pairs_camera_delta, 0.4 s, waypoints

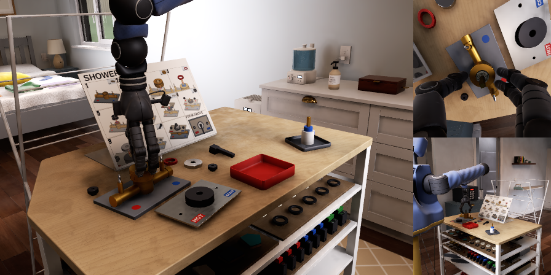R -158 57 855, 3 94 33, 42 29 -86, 59, tips 0 -42 177, 15 40 178, -15 40 178. Camera 420, -4 -94 -33

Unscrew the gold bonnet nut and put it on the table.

position x=+2 y=+0 z=+0 rotation rx=+1.5 ry=+43.7 rz=+15.4 grip=+1 thumb thumb_x=+0 thumb_y=+1 thumb_z=-1 index index_x=+0 index_y=-1 index_z=+0 middle middle_x=+0 middle_y=-1 middle_z=+0
